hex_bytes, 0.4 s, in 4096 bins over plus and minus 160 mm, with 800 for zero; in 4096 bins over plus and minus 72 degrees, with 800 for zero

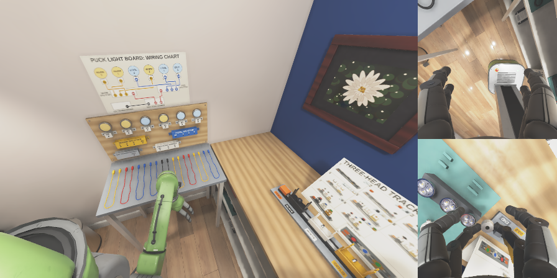R 587 648 -58, 0 100 -1, -89 0 46, 73, tips 18 -48 147, 18 41 148, -18 18 148, -18 -19 148. L -160 713 317, 0 100 0, 98 0 -22, 126, tips 18 74 147, 18 -74 147, -18 -74 147, -18 74 147. Base. Camera 791, 0 62 79, 100 0 0

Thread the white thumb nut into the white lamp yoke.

46CA5A6CD7FF8014A56BB800800800800800800800800800800800800800800800800800800000800800800800800800800800800800800800800800800
